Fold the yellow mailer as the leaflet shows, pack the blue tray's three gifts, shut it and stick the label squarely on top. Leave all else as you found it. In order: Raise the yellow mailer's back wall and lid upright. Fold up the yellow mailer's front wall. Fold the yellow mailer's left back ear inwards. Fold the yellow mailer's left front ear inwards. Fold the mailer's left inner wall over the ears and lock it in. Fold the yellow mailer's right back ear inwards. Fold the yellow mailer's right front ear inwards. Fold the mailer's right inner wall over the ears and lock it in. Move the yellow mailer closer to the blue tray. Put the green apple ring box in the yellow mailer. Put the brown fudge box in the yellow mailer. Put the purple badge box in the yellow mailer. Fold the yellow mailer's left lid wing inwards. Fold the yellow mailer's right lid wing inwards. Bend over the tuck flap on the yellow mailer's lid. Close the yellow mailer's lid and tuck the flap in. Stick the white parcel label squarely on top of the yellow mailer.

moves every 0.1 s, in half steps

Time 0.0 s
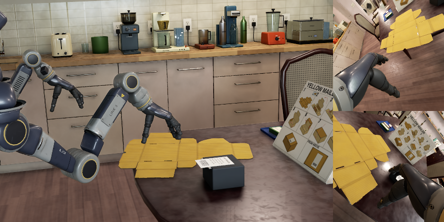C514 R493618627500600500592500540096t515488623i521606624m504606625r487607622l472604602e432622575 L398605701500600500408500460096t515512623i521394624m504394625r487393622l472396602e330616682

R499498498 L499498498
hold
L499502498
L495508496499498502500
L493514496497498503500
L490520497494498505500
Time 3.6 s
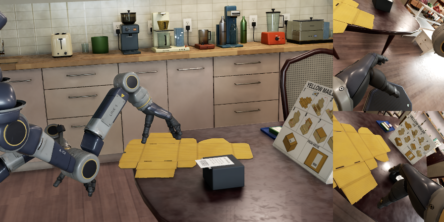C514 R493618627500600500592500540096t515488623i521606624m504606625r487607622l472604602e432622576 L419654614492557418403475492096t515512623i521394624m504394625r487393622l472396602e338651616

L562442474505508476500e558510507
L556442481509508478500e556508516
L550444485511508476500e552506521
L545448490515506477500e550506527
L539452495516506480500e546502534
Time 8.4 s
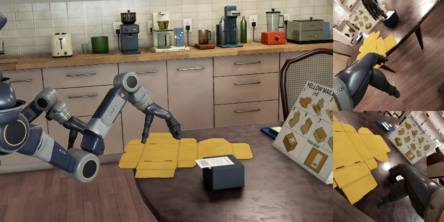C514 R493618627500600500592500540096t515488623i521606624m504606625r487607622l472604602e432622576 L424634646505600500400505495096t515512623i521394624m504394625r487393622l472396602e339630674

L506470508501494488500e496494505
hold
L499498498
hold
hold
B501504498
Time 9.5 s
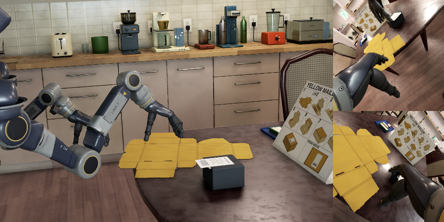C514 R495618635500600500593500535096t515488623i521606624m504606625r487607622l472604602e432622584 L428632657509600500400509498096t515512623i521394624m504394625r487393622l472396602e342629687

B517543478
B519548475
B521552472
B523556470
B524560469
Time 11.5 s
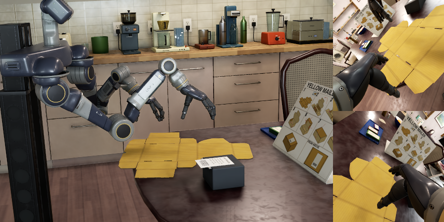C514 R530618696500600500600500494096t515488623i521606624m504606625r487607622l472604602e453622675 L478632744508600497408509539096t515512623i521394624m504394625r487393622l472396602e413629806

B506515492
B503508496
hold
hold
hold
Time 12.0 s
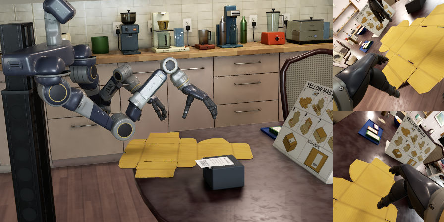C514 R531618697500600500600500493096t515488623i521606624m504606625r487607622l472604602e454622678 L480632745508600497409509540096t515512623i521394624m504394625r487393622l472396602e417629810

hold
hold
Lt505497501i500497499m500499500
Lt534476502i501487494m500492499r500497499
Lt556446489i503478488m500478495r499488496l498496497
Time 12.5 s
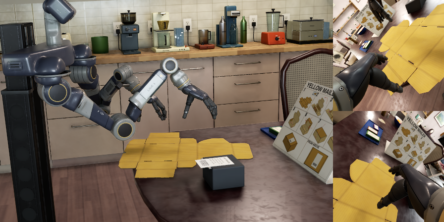C514 R532618697500600500600500493096t515488623i521606624m504606625r487607622l472604602e454622679 L480632746508600497409509540096t539498625i522386621m504388625r487391621l472395602e416629810

Lt551421468i505469477m500466486r497476488l494493495
Lt513414454i504476480m500469484r496473484l491487489
Lt485438463i502487488r497482487l491485486
Lt478468482i501494494m501490491r498490492l494489489
Lt490490494i501496496m501493493r499492492
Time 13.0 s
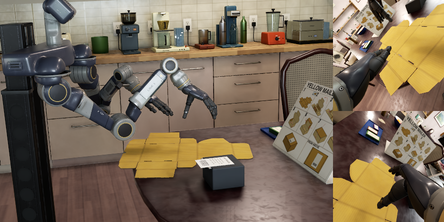C514 R532618697500600500600500493096t515488623i521606624m504606625r487607622l472604602e454622679 L480632746508600497409509540030t561399576i526359600m504350606r483360603l462382591e416629810

Lt493495498i501497496l498496496
Rm500499500 Ll498495494
Ri498500500m500485500r500492501l500499501 Li500496495l499496495
Ri496500500m500453485r500462496l502480507 Li500496496
Ri495500500m501446465r502438471l505448498
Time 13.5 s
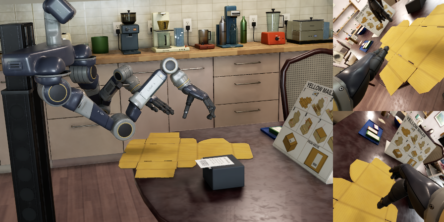C514 R532618697500600500600500493091t515488623i519605624m504583623r487591623l472598605e454622679 L480632746508600497409509540030t556396575i527356597m505346602r483355598l461380588e416629810

Rm502461454r503449450l507439471 Li500499498
Ri498500500m502484466r503476452l505461452 Li500501501
Rl502488465
Rr500500492l500501484
Rl501500497
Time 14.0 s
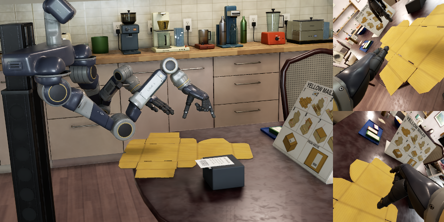C514 R532618697500600500600500493072t515488623i515605624m506544575r490540567l479538563e454622679 L480632746508600497409509540030t556396575i527356597m505346602r483355598l461380589e416629810

Rt500508501i500492501m500500499r500500499l500501497
Rt500512501i500489501
Rt500513500i500487500
Rt500511497i500486491
Rt500511491i500486484
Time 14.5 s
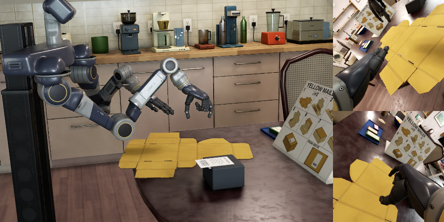C514 R532618697500600500600500493044t515505622i515584620m506544574r490540566l478539560e454622679 L480632746508600497409509540030t556396575i526356597m505346602r483355598l461380589e416629810

Rt501512484i501489485
Rt500509486i500497492
Rt500504492i501498497
Rt499501500i500499499
Rt500507499i501492498m500500498r500501498l501500498
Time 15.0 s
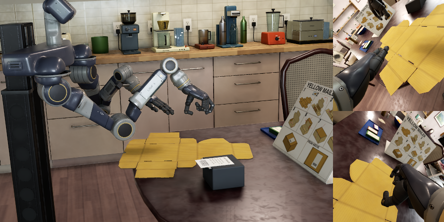C514 R532618697500600500600500493029t516516608i516577607m506544574r490540566l478539560e454622679 L480632746508600497409509540030t556396575i526356597m505346602r483355598l461380589e416629810

Rt500502499i500498499m499500500r500501500l501500500
Rt501506498i501495499m500500498r500501498l500500498
Rt500498499i499504501m500500501r500500501l500500501
hold
hold
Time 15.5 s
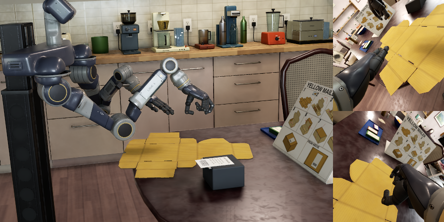C514 R532618697500600500600500493026t516519606i516576607m506544574r490540566l479539559e454622679 L480632746508600497409509540030t556396575i526356597m505346602r483355598l461380589e416629810

hold
R497498497
hold
R497498497
R497498497
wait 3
R499498502
R502496507501496498500
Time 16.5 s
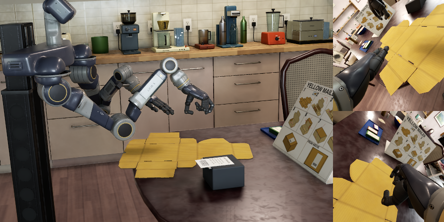C514 R531618697500600500600500493027t516518606i516576607m506544574r490540566l479539560e454622679 L480632746508600497409509540030t556396575i527356597m505346602r483355598l461380589e416629810

R507494519501492498500e512492489
R511492528501488498500e518488480
R514492531501484498500e523484480
R516496538500482500500e524480476
R516502538498482501500e527476470
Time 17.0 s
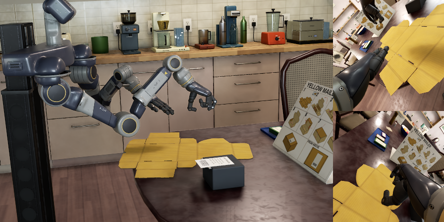C514 R536617706501600499600499507027t516518606i516576607m506544574r490540566l479539560e459618674 L480632746508600497409509540030t556396575i526356597m505346602r483355598l461380589e416629810

R517508534497482503500e529472465
R517516526498482506500e531470459
R519526514500486508500e530468453
R520536497499490512500e529464450
R523542480498496514500e528460448
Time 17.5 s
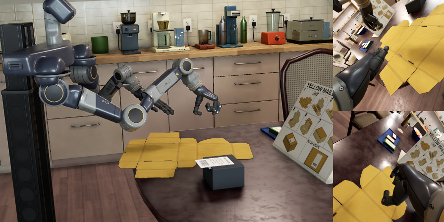C514 R541624710492600495598508520027t516518606i516576607m506544574r490540566l479539560e467609663 L480632746508600497409509540030t556396575i526356597m505346602r483355598l461380589e416629810

R524546461497504516500e524458445
R526550441499510516500e521460442
R528546425499514516500e516458444
R530540411500520515500e513458448
R530534403500524513500e508458450
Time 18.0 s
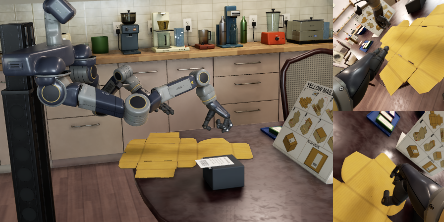C514 R548637691477597496597523507027t516518606i516576607m506544574r490540566l479539560e472598647 L480632746508600497409509540030t556396575i527356597m505346602r483355598l461380589e416629810

R528528398503526511500e505462454
R523518398502526507500e502468457
R519512406503524505500e499472462
R518506416501522502500e498474472
R514502431502520501500e500478479
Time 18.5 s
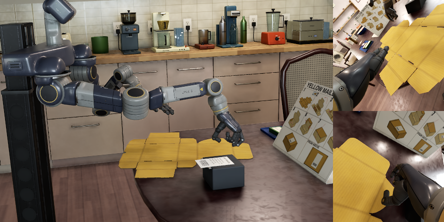C514 R555641666471596504594529485027t516518606i516576607m506544574r490540566l479539560e472589636 L480632746508600497409509540030t556396575i527356597m505346602r483355598l461380589e416629810

R508500450502514501500e496484484
R503498468500508500500
hold
hold
hold
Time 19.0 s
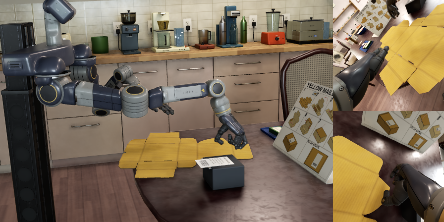C514 R556641660471596506593529480027t516518606i516576607m506544574r490540566l479539560e472587633 L480632746508600497409509540030t556396575i527356597m505346602r483355598l461380589e416629810

hold
hold
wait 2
R496528501 L487490452507506506500e587448523
R496552501 L475484407513512514500e670400523
R499542498 L469494393513510512500e678416477
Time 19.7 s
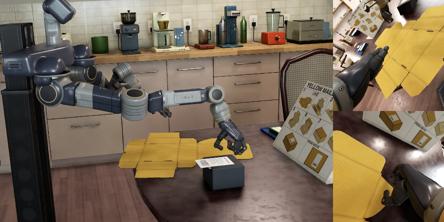C514 R555648661471596506593530480027t516518606i516576607m506544574r490540566l479539560e472590634 L476630734502600503411500545030t556396575i527356597m505346602r483355598l461380589e434619813

L463510398508506509500e639462432
L452530407e594500421
L447548418499500498500e555522426
L445564432492494491500e519538443
L446574443488492490500e495544459
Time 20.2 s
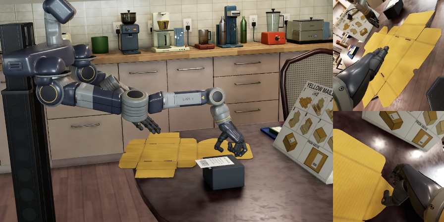C514 R555649660471596506594529480027t516518606i516576607m506544574r490540566l479539560e472590634 L463643711503600502410502544030t556396575i527356597m505346602r483355598l461380589e457618794

L453572455488492490500e487540471
L463564469490494491500
L480552484
L493542496
L498536499
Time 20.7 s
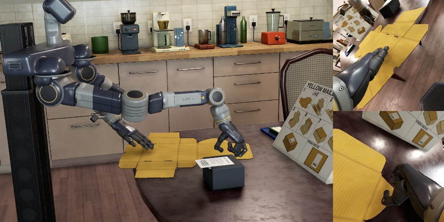C514 R555649661471596506594529480027t516518606i516576607m506544574r490540566l479539560e472591634 L457658705508600497409508541030t556396575i527356597m505346602r483355598l461380589e454625791

L500534500
L500528500
L498522501m500499499
L499518502
Li500501501
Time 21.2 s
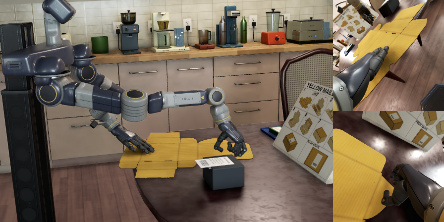C514 R555649661471596506594529480027t516518606i516576607m506544574r490540566l479539560e472591634 L457663705510599495409511540033t556396575i527355595m505342597r483353595l461380589e453625793

L499510502503500505500m499503504
L499508502m499504504
Li500503503m499504505r500503503
Lm499505505
Li501503503m499507507r500504504
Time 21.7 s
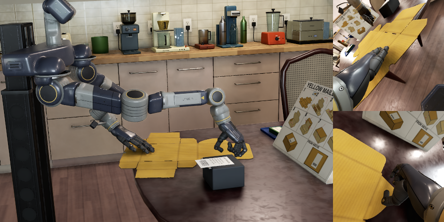C514 R555649661471596506594529480027t516518606i516576607m506544574r490540566l479539560e472591634 L458663705511599495409512540032t556396575i527356595m504343597r483354596l461380589e453624793

R500498500
Li500503504m499509510
Li500503504m499510511r499504504
R498498499 Lm499511511
Lm499510511r500504505
Lm499511511r500504505
R498508499 Lm499511512
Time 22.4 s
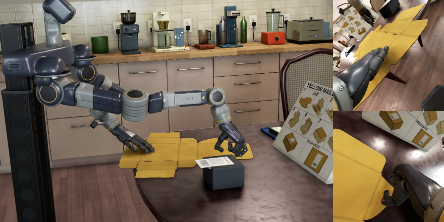C514 R556649661471596506594529480027t516518606i516576607m506544574r490540566l479539560e472590634 L458662705512599495409513541030t556396575i527357597m504345599r482356598l461380588e453624793

R497526497 Lr500502503
R495534496
R490526497 Lm499508510
R486512498 Lr500503503
R482504499 Lm499510511
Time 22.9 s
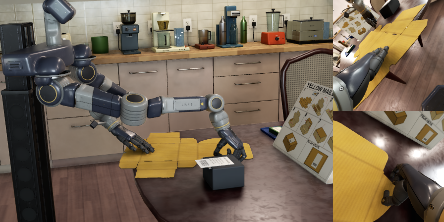C514 R554655660472596506594529480027t516518606i516576607m506544574r490540566l479539560e471594633 L458662705512599495410513541031t556396575i527357597m504345600r482355598l461379588e453624793

R479504500
R481502501 Lr500502502
R483498501i500500501 Li501501501
R487490500 Lm500511511
R492480500i500496500
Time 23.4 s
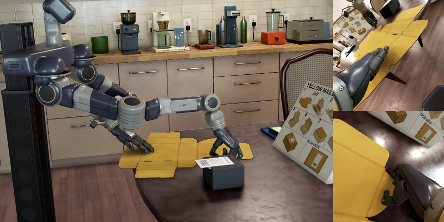C514 R551654660472596506594529480029t516518606i516580608m506544574r490540566l479539560e469595628 L458662705512599494410513541030t556396575i527357598m504345600r482356598l461379588e453624793

R494474500i501494499
R493472502 Lr500501501
R493468502i501493499 Lm499511511
R491466504i501492498e504480495
R489466503i501492498e499478489 Li500500501
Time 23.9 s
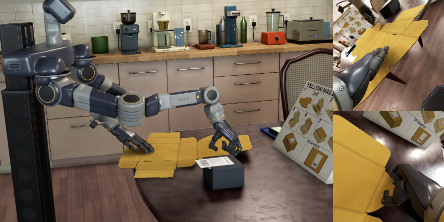C514 R550646660472596506594529480029t516518606i516580608m506544574r490540566l479539560e469592626 L458662705512599494410513540030t556396575i527357598m504346601r482356598l461379588e453624793

R486464504i501491498 Li500499500m499512512
R484464504
R484464506i501491498 Lr499500500
R482466505
R477466506i501491498 Li500499499
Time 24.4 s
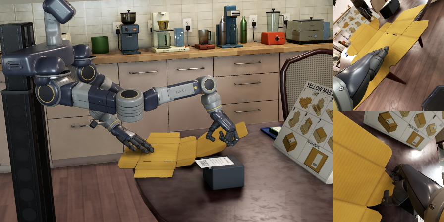C514 R547637660472596506594529480028t516518606i516577608m506544574r490540566l479539560e468588623 L458662705512599494410513540030t556396575i527357598m504346601r482356598l461379588e453624793

R477466506 Li499500500m500512512
R476468505 Li500499498r501500500
R475470507i501492498 Li500498497m500513513
R473470507 Li500500499
R469468508 Li500501501
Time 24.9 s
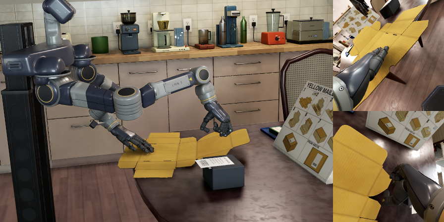C514 R543629661472596506594529480025t516518606i517572606m506544574r490540566l479539560e467585619 L458662705512599494410513540031t556396575i527355595m504346601r482356598l461379588e453624793

R472464502i499504501
R472464502i499507502e492480483 Lr500499500
R466464501 Lm500514513
R462462501 Lm500514514
R460464501
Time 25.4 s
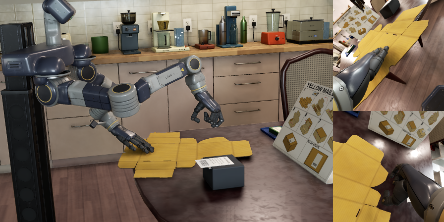C514 R533618661472596506594529480027t516518606i516576608m506544574r490540566l479539560e465581614 L458662705512599494410513540030t556396575i527357597m504346601r482355597l461379588e453624793

R460466501 Lr500500499
R470474502
R487488502 Lm500515514r500501500
hold
Lr500500501
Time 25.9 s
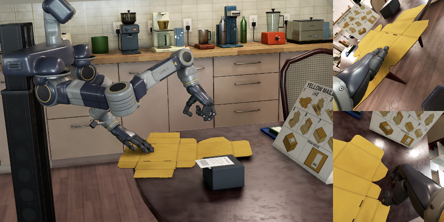C514 R527613662471596506594529480027t516518606i516576608m506544574r490540566l479539560e463579611 L458662705512599494409514540030t556396575i527357597m505346602r482356597l461379588e453624793

Ll500501500
hold
hold
Ll499496495
Lm499515514r500500499
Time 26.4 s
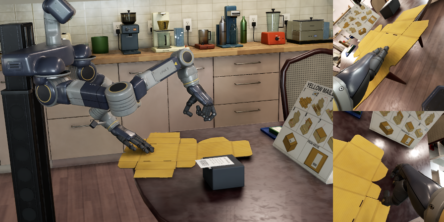C514 R527613662471596506594529480027t516518606i516576608m506544574r490540566l479539560e463579611 L458662705512599494410514540030t556396575i527357597m505346602r482355598l461381590e453624793

hold
hold
R538528499
R576556495
R591566495500502500500e529512556
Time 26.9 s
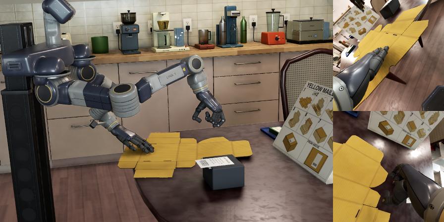C514 R538621661471595506593530480027t516518606i516576608m506544574r490540566l479539560e466582616 L458662705512599494410514540030t556396575i527357597m504346602r482355597l461379588e453624793

R591564495 Lr500500501
R580568496
R564578496
R538586497 Lm500515514
R515586498
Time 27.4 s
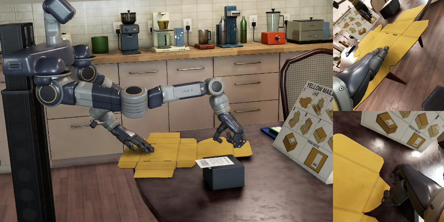C514 R555642660471595506593530479027t516518606i516576608m506544574r490540566l479539560e472587632 L458662705512599494410514541030t556396575i527357597m504346602r482355598l461379588e453624793

R502554501 Lr500500499
R500518500
hold
hold
R498518499
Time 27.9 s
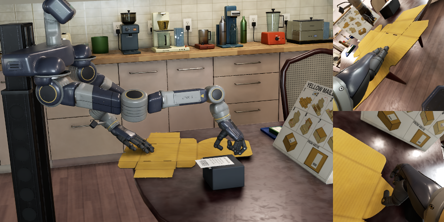C514 R555647660472596506593529479027t516518606i516576608m506544574r490540566l479539560e471590633 L458662705512599494410514540030t556396575i527357597m504346602r482355597l461379588e453624793

R497536495 Lr500500501
R495542494
R493534496e499510498
R488520499
R483506501 Lr500500499
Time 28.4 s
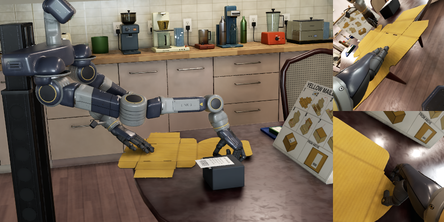C514 R554655659472596506594529479027t516518606i516576607m506544574r490540566l479539560e470594632 L458662705512599494410514540030t556396575i527357597m504346602r482355598l461379588e453624793

R479504502
R479504500 Lr500500499
R479504500
R479502500 Lm499516514
R483494501
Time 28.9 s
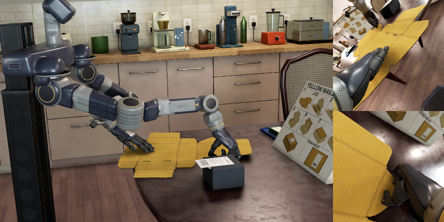C514 R549655659472596506594529479027t516518606i516577607m506544574r490540566l479539560e468596626 L458662705512599494410514540030t556396575i527357597m504347602r482355597l461379588e453624793

R492486500
R498476501
R498472501 Lm500516515
R496468501
R494466500
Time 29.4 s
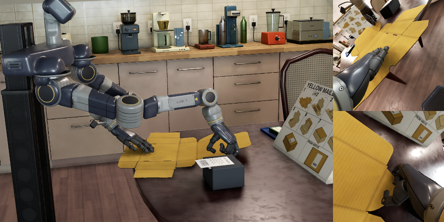C514 R548648659472596506593529479027t516518606i516577608m506544574r490540566l479539560e468593624 L458662705512599494410514540030t556396575i527357597m504347602r482355597l461379588e453624793

R494466500
R492466500
R489464501
R487464500
R487464500e499480489
